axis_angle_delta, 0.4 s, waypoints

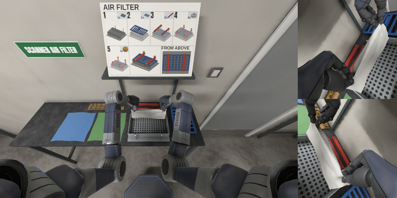R 532 -96 207, 0 0 -100, 84 54 0, 0, tips 13 39 126, 20 52 126, 5 52 127, -13 47 122, -28 49 109. L 533 93 207, -1 0 -100, -84 54 0, 0, tips 16 -36 125, 21 -49 125, 4 -49 125, -13 -47 121, -28 -49 109. Base. Head 0 49. Camera 113 0 789, 66 0 -75, 0 -100 0

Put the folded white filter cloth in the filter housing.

right position: 4.5 0.2 -5.4; rotation: 0.01 -0.07 1.00 2.3; thumb: 0.4 2.4 -0.8; index: 0.0 -1.3 -0.4; middle: 0.0 -0.8 -0.4; ring: 0.0 0.0 0.0; little: 0.0 0.0 0.0
left position: 4.5 0.3 -5.4; rotation: 0.03 -0.15 -0.99 1.9; thumb: 0.1 -1.9 -0.7; index: -0.1 1.0 -0.4; middle: 0.0 0.4 -0.2; ring: 0.0 0.0 0.0; little: 0.0 0.0 0.0
